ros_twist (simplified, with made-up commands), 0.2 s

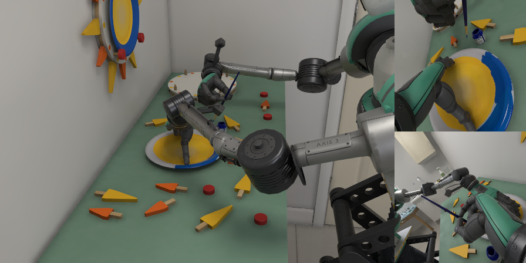R 470 -202 135, -71 63 -31, 64 77 10, 0, tips 17 38 106, 19 54 108, 7 45 62, -10 43 56, -22 42 51. L 576 -132 2, 0 0 -100, -25 97 0, 96, tips 14 36 106, 21 -130 107, 4 -131 108, -13 -131 105, -31 -125 83. Base. Camera 331 878 603, 18 -87 -46, -98 -19 -3

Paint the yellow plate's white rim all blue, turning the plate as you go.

right_twist: {linear: {x: -0.022, y: 0.033, z: -0.069}, angular: {x: -0.41, y: -0.45, z: 0.43}}
right_gripper: {position: 0.000}
right_thumb: {thumb_x: 0.000, thumb_y: 0.000, thumb_z: 0.000}
right_index: {index_x: 0.000, index_y: 0.000, index_z: 0.000}
right_middle: {middle_x: 0.000, middle_y: 0.000, middle_z: 0.000}
right_ring: {ring_x: 0.000, ring_y: 0.000, ring_z: 0.000}
right_little: {little_x: 0.000, little_y: 0.000, little_z: 0.000}
left_twist: {linear: {x: 0.000, y: 0.000, z: 0.000}, angular: {x: 0.00, y: 0.00, z: 0.00}}
left_gripper: {position: 0.096}
left_thumb: {thumb_x: 0.002, thumb_y: 0.001, thumb_z: -0.005}
left_index: {index_x: 0.000, index_y: 0.000, index_z: 0.000}
left_middle: {middle_x: 0.000, middle_y: 0.000, middle_z: 0.000}
left_ring: {ring_x: 0.000, ring_y: 0.000, ring_z: 0.000}
left_little: {little_x: 0.000, little_y: 0.000, little_z: 0.000}
cmd_vel: {linear: {x: 0.000, y: 0.000}, angular: {z: 0.00}}
